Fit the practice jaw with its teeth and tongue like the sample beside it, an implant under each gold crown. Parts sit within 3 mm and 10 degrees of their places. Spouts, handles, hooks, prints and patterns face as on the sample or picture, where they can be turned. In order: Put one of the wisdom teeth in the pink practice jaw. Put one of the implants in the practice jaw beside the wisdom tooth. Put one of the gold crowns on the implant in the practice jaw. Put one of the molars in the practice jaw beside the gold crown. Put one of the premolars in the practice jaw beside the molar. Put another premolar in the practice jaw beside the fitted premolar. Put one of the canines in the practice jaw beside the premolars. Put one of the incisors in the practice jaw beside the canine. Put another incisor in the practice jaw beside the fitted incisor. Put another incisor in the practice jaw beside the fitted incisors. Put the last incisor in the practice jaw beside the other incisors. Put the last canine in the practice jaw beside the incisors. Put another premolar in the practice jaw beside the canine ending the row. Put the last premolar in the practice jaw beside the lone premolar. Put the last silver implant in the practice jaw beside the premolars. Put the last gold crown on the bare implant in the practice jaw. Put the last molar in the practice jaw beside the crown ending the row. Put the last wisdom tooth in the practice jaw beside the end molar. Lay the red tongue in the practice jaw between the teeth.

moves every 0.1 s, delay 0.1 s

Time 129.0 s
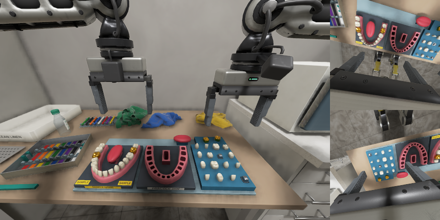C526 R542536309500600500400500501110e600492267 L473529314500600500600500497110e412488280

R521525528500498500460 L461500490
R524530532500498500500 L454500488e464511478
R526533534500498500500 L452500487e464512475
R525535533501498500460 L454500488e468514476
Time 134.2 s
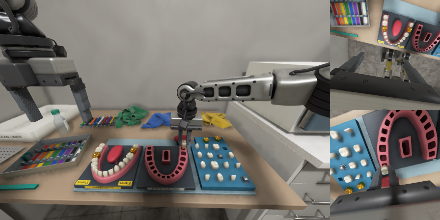C526 R519577336500600500400500507018e576508293 L439530306500600500600500497110e386499264

R501512500
R500513500
R501514500
R500515500
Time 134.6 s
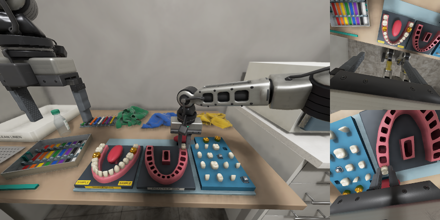C526 R519581336500600501400500507018e576510294 L439530306500600500600500497110e386499264

R501513500
R500513500
L500501502
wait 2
R500507500
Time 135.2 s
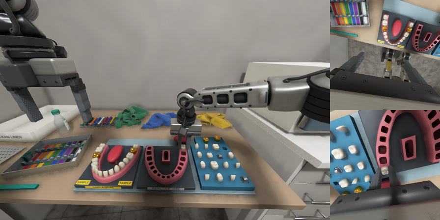C526 R519582336500600501400500507019e576511295 L439530306500600500600500497110e386499264

R500502500499500500510
R500501500
R500500500
hold
